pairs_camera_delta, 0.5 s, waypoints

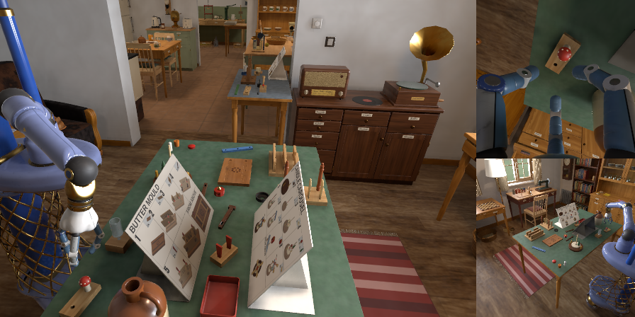R -443 262 825, -21 92 32, 94 28 -19, 51, tips 0 -34 147, 29 17 147, -29 17 147. Base. Camera 801, 1 -87 -49

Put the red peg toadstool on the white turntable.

position x=+1 y=+38 z=+22 rotation rx=-1.0 ry=+0.0 rz=-0.1 grip=-1 thumb thumb_x=+0 thumb_y=+0 thumb_z=+0 index index_x=+0 index_y=+0 index_z=+0 middle middle_x=+0 middle_y=+0 middle_z=+0
